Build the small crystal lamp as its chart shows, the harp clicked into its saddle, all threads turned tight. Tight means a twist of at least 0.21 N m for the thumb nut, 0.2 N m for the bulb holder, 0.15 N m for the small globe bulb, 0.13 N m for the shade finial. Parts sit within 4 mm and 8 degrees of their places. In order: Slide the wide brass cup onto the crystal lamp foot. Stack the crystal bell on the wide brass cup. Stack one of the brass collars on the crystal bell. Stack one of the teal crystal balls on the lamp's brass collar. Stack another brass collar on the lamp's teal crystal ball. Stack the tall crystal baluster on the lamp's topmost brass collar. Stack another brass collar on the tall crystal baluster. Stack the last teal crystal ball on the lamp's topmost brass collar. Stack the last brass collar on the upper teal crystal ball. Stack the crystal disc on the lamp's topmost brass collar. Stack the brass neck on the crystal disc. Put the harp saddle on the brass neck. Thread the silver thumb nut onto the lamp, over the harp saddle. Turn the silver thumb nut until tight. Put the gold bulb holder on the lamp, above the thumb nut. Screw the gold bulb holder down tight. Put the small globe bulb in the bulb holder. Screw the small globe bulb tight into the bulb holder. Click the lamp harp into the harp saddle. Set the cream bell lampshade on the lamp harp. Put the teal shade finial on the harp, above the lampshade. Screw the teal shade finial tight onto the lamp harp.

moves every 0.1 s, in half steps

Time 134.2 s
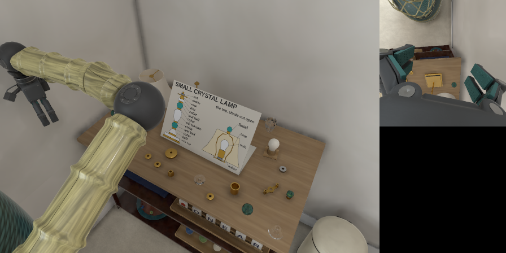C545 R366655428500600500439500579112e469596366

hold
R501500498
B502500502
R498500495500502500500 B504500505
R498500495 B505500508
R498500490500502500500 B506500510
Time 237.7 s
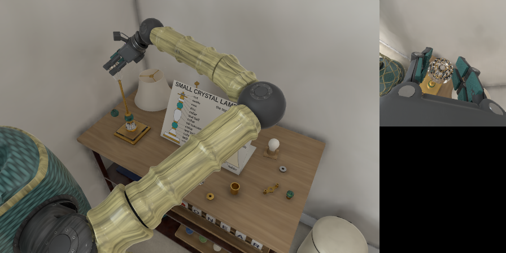C545 R422637478425564516522500598054e540604375

hold
hold
R500522500
R500548500
R500572500e506530505
R500586500e506536507
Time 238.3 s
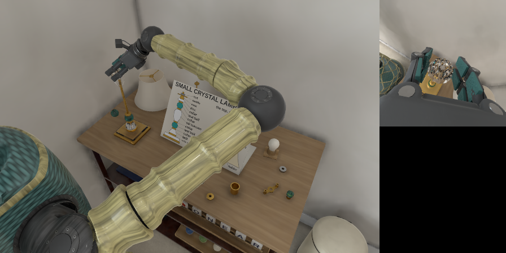C545 R422644478425564517522500598054e541608376

R498594499e508544506
R498598499e507550508
R498596499e505548509
R498594499e502546510
R498578499e500538509
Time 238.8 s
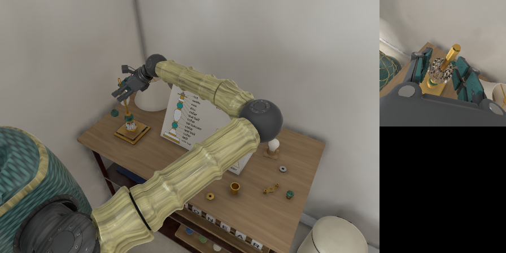C545 R422673478425564516522501598054e543621378

R498562499e499528508
R498540499
R498524499
R498512499
hold
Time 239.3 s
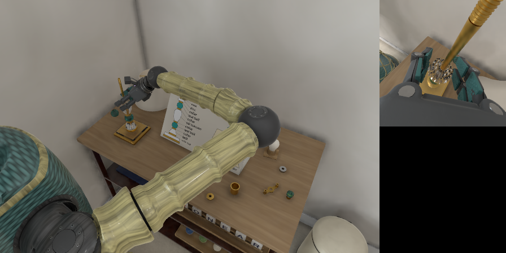C545 R422684478425564517522500598054e543626379

hold
R500498500
hold
hold
hold
R498500499500500500517
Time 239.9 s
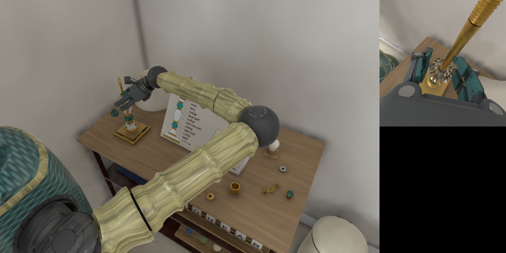C545 R422684478425564516522500598054e543626379

hold
hold
hold
hold
hold
R520496496
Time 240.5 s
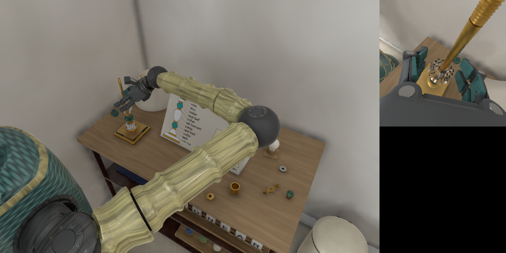C545 R422684478425564516522500598071e543626379

R543492489500500500497
R566492475
R577498460500500500495
R579512446500502500500
R574524435500502500496e545508415
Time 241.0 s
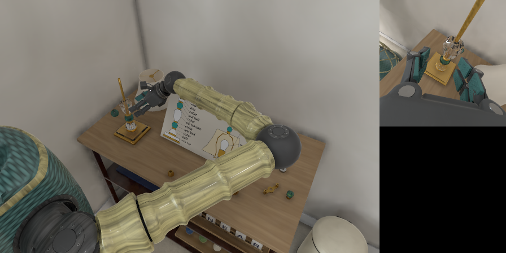C545 R441684467425564518523500597060e553629363

R573528430500502500500e543510410
R572528429498504499495
R572528427498504499500
R571530427500504500496
R569530426500506500500
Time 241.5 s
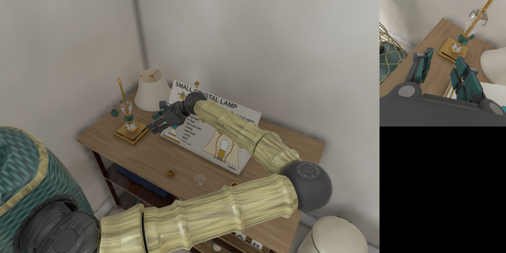C545 R461692447426564521527500596050e563633336

R569528426498508499496
R569528426498508499500
R569528426498510499500
R568528423500510500500
R568528423500510500500
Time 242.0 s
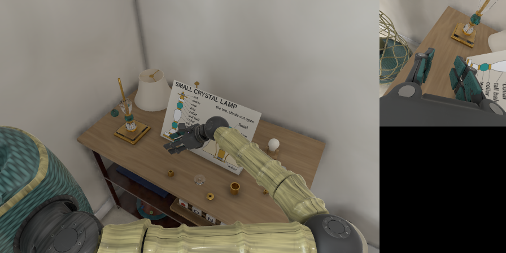C545 R479700426429564528537500593045e568637305

R567528425498510499500
R567528425498510499500
R567530425498512499500
R567530425500516500500
R565530424500516500500
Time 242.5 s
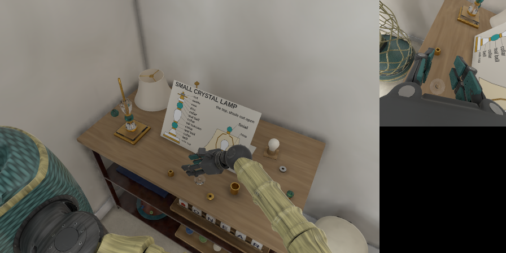C545 R498708405433564537548500588045e564641273

R565530424498518499500
R560528431498518499500
R552526438500516500500
R538520454500512500500
R526514468498508499500
